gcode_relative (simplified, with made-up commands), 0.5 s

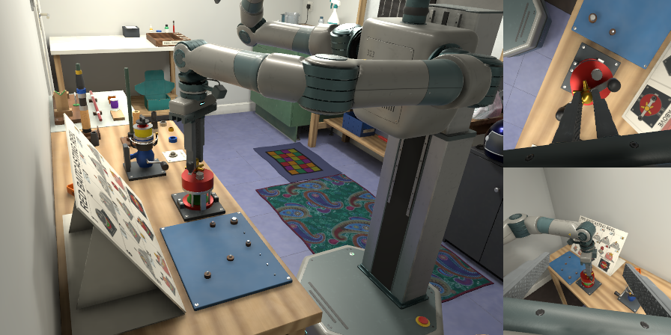R 458 -266 497, 62 66 -42, 65 -73 -20, 128. L 665 -39 122, 0 0 -100, 82 57 0, 18. Base. Camera 952 870 575, -40 -80 -45, -91 42 5

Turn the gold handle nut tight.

T2 G91 G1 X-0.1 Y-0.3 Z-0.1 A0.0 B0.0 C-0.3 S29.5
